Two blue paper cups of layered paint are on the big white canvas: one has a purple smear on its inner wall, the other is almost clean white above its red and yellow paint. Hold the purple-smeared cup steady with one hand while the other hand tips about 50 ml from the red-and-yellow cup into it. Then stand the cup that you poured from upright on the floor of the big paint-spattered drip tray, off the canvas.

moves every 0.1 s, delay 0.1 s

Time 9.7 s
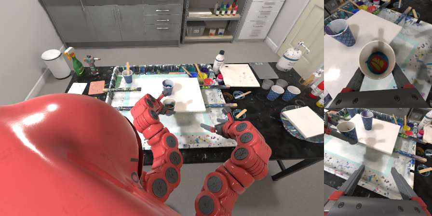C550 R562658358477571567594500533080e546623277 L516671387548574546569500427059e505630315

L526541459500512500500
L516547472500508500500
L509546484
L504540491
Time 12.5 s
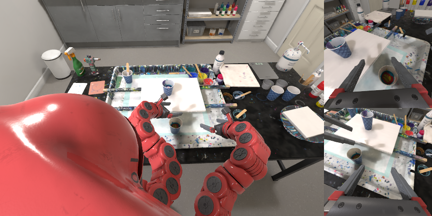C550 R561658358477571567594500533080e546623277 L521661386561559553567499425080e503635307

R454527502 L470497571494478507500e495484546
R444534503500499500500 L469498569494479507500e490486545
R437538503500498500500e462522486 L470499563495480506500
R437538503e465524486 L476499551496483505500
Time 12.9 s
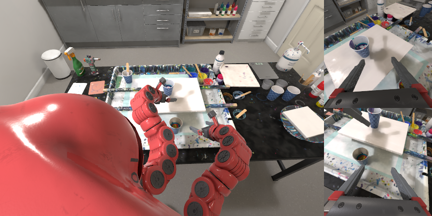C550 R548667359476571566594500534080e537627275 L513660407545567560581498441080e502629321

R440535502e470523488 L481499538497487504500
R451529501500499500500 L488498523
R463521500501499500500
R477513499
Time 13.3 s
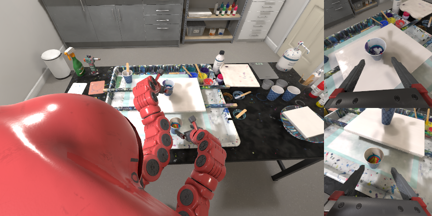C550 R531677361475571566594500535080e527633271 L507660419534571562588500452080e499626331

R488506499
hold
hold
hold
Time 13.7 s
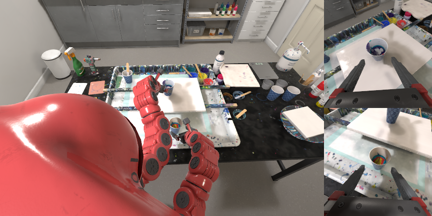C550 R526680361475571566593500536080e525635269 L507660420533571562588500453080e498626331

hold
R498504505 L504505504
R495511512 L507512511
R492522523 L512523521
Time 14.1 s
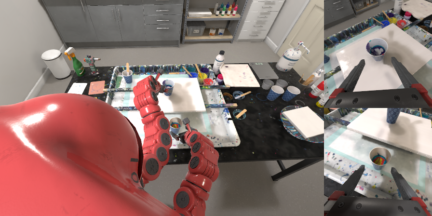C550 R526681362475571566593500536080e525635270 L508661421533571562588500453080e498626332

R489529531 L515529529501499500500
R488532532 L516532530
R490529530 L515530527
R492523522 L511524521
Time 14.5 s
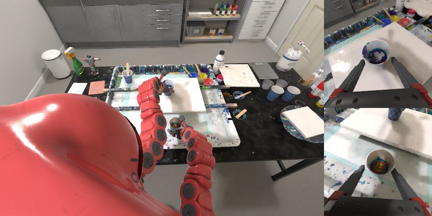C550 R522689371475571566593500536080e530637275 L512670429533571562588500453080e495628336

R496517516 L507518515
R497511508500500501500 L504511508
L502505504
hold
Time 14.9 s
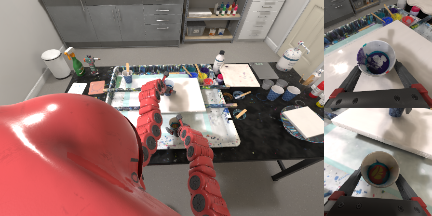C550 R521695376475571566593500536080e537637281 L515676434533571563589500454080e491629340

R501498500500500500497 L500499499500500500497
R501498500500500500496 L500499499500500500496
hold
R500498499500500500497 L500498499500500500497
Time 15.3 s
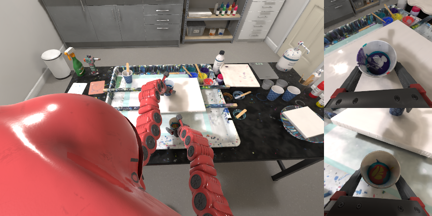C550 R521696376474571566593500536076e539636282 L515676434533571563589500454076e490629341

hold
R500498498501500500497 L500498498500500500497
hold
R501499499500500500497 L501498499500500500497
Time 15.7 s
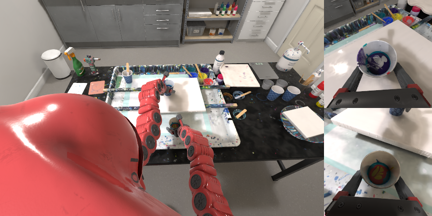C550 R521696376474571566593500536070e539636282 L514676434533571563589500454070e490629341

R500499499500500500500 L500498499
R500499499500500500497 L500498499500500500497
R500498499
R500498499500500500497 L500498498500500500497
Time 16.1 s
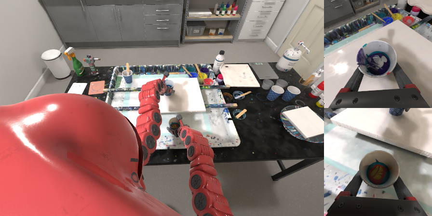C550 R521696376474571566593500536065e539636282 L515676434533571563589500454064e490629341

hold
hold
R500497499 L500497499
R500492498500500500497 L500492499500500500497
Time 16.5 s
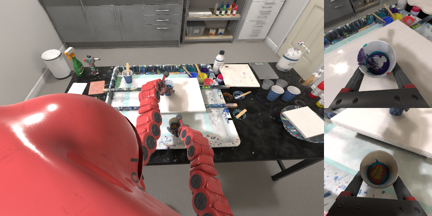C550 R521696376474571566593500536063e539636282 L515676434533571563589500454062e490629341

R500486498500500500496 L500485499
R500481499501500500508 L500480499
R500480498 L500479498
R498485498500500500508 L500483499
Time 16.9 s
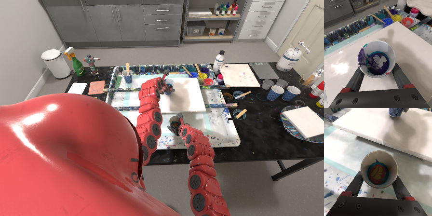C550 R521692376474571566593500536061e537636282 L515673434533571562589500454060e491628341

hold
L500495499500500500497
L500498498500500500496
L500498498500500500508
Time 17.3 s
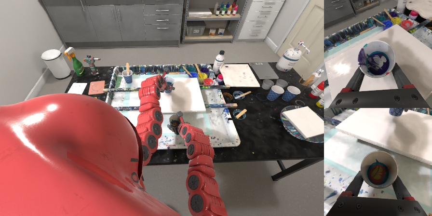C550 R521689376474571566593500536061e536635281 L515670434532571563589500454060e492626341

hold
L500498498501500500508
hold
L500498499
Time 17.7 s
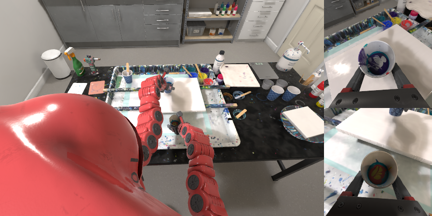C550 R521689376474571566593500536060e536635281 L514670434532571563589500454059e492626341

L501498499500500500500
hold
hold
hold
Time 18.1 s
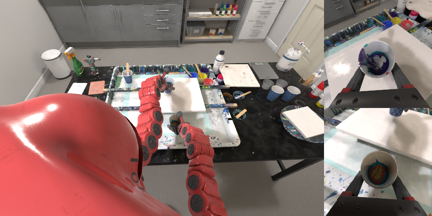C550 R521689376474571566593500536060e536635281 L515670434532571563589500454059e492626341

R505496500 L503497495500502500500
R511492502501499499500 L506497490500504500500
R521486504 L513497482500508500500
R530481507501498498500 L519498475500512500500
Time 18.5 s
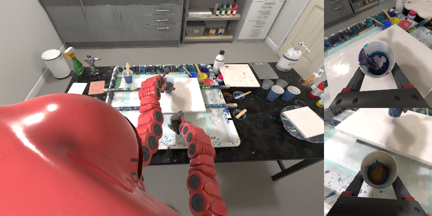C550 R522688377475571566593500536060e537634282 L516670433534571562588500452059e492626341

R539474510501498498500 L526498466500516500500
R548469513502497497500 L530498460501519500500
R554465515502497497500 L534499454500522500500
R557464515502497496500 L537498452500523500500
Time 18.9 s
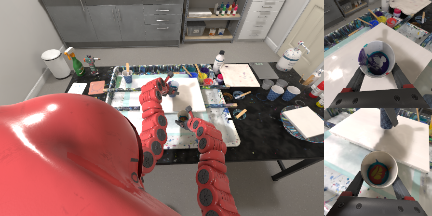C550 R534681380475571566592497538060e544631284 L523670423543571556579500438059e496628336

R558464515502497496500 L538498450500524500500
R559462516502497496500 L538498450500524500500e516498484
R560463515502497497500 L537497450500524500500
R559463515502497497500 L537499448499524500500
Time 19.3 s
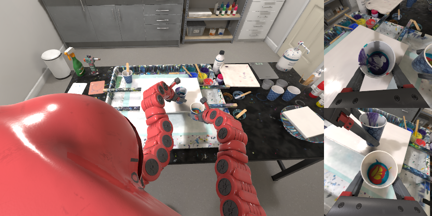C550 R551671386476570567591492541060e558623290 L534670409555570544562501421059e501629330

R558463515502497497500 L538498448499525500500
R556466513501497497500 L537498448500524500500
R552467512501498497500 L536498449500524500500
R545469511502499497500 L534499450500523500500
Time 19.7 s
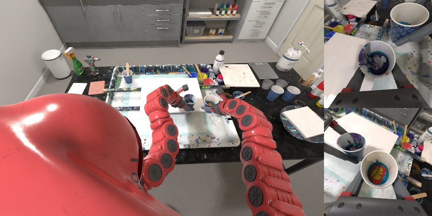C550 R569661391475570567589489545060e576610295 L545670394565571529540501409059e506628326

R534475509502499498500 L530498456500521500500
R524480506502499498500 L526498462500518500500
R512488502501499497500 L520498470499515500500
R503493498502500496500 L515498478499511500500
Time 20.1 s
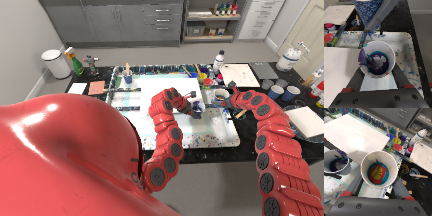C550 R579654394476570567588486546060e584600299 L555670381569571515520501402059e510628322

R496494496503500493500 L509498486
R492493494505500490500
R487491492507499487500
R485488492509500485500
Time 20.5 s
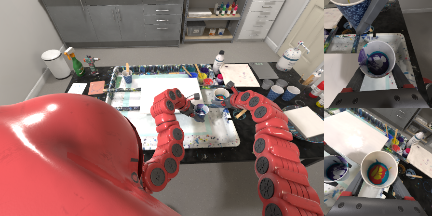C550 R578653393481570569586478545060e582601297 L558670377570571509513500401059e511628322

R484486492510500483500e456528480
R485483492511501482500
R487482492512501481500
R489483492511501480500e439525486
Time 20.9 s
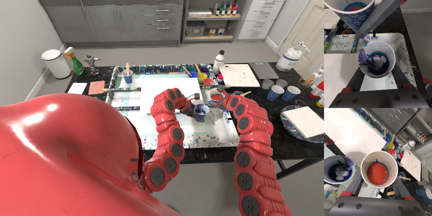C550 R573649391492564576580459543060e570610291 L558669377570571509512500401059e511628322

R490487491510501480500e441525489
R492489492510501479500 L499498499
R493491493510501480500
R495492494509501481500
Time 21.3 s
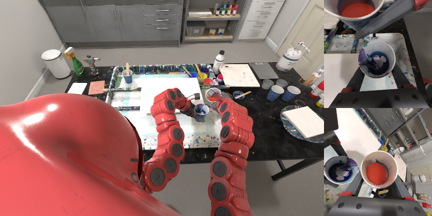C550 R571645389505555583570439536061e552617287 L558669377570571509512500401059e511628322

R495494495508500484500
R497493497507500486500 L500498498
R498495499505500490500
R499497499504500492500
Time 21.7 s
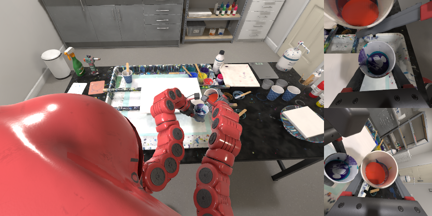C550 R570643388514547587559425531061e542622284 L558669377570571509513500401059e511628322

hold
hold
hold
hold
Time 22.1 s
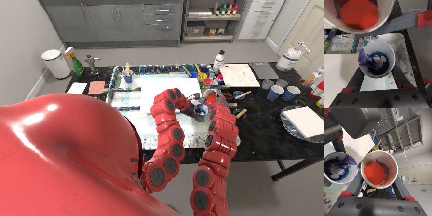C550 R569643388517543589555421528061e539624282 L558669377570571509513500401059e511628322

hold
hold
hold
L500498499
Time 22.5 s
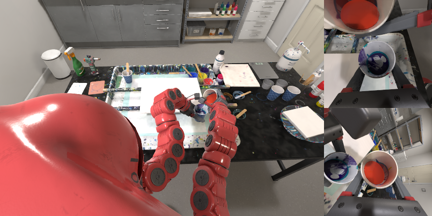C550 R569643388517543589554421528060e539624282 L558669377570571509513500401059e511628322

hold
R499497498502500497500
R498496498504501492500
R496495497506501488500
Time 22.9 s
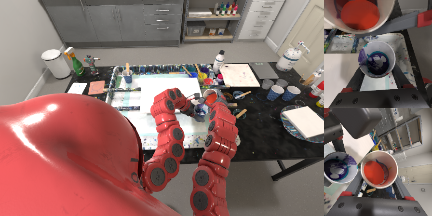C550 R569643388517543589554420528060e539624282 L558669377570571509512500401059e511628322

R495493497508501485500
R495492496509500483500
R494493495509500483500
R494493495509500483500
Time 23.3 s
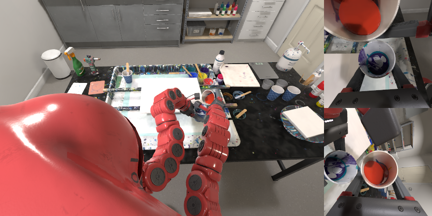C550 R568641388523533592541411521061e534627280 L558669377570571509512500401059e511628322

R494493495509500483500
R495491496509500483500
R496492496509500483500
R497493497508500487500
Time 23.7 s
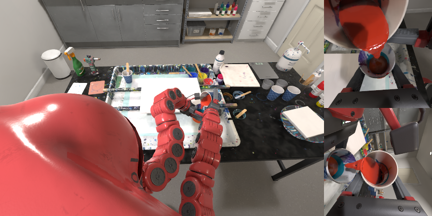C550 R567639387528520594524404513061e530633276 L558669377570571509512500401059e511628322

hold
R499498497503500496500
hold
R500498498
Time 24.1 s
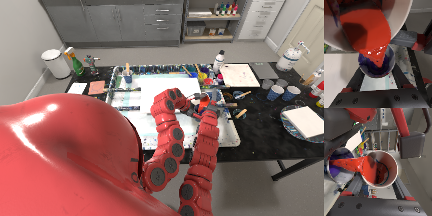C550 R566638387530512595515401508061e530636275 L558669377570571509513500401059e511628322

hold
hold
hold
R501501499497500505500
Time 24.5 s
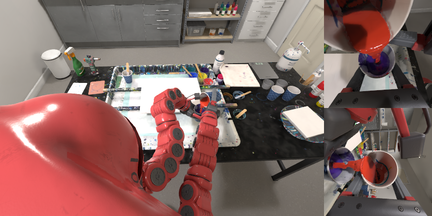C550 R566638387530511595514401507060e530636275 L558669377570571509513500401059e511628322

R502503499494500510500
R505504500491500516500
R506506501489500520500
R507505502488500522500
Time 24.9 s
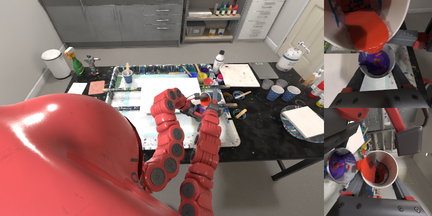C550 R567640387528520594525404513060e530634276 L558669377570571509513500401059e511628322

R507506502488500523500
R506505502488500523500
R505505501488500524500
R503506500488500524500
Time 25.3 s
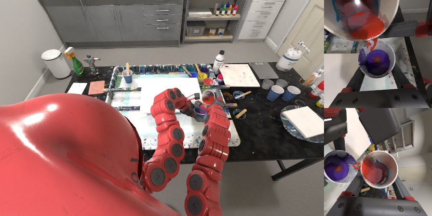C550 R569642388522537590546415524060e535627280 L558669377570571509513500401059e511628322

R503506500488499524500
R505507501488499523500
R507509502488499523500
R510510503488499523500
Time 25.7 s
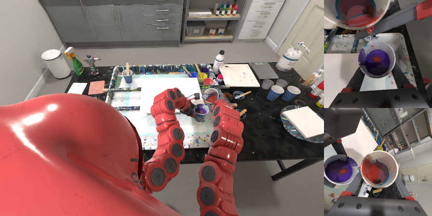C550 R570645389510552585566433534060e544621285 L558669377570571509513500401059e511628322

R513511504488500523500
R514513504487499523500 L497498502501498500500
R516514504487499524500 L493498507501496500500
R520516504487500524500 L488498516500492500500
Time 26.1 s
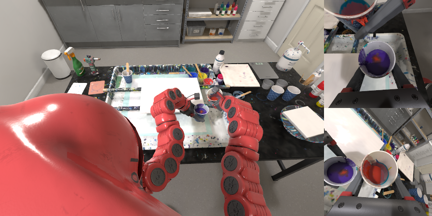C550 R572648392496563577579454541060e561614290 L557669377570571510513500401059e511628322

R524518502488503524500 L482498523500488500500
R526525499490509522500 L476498532500484500500
R524532497493515520500 L470498540501481499500
R519543492495520515500e510508502 L466497545501478499500
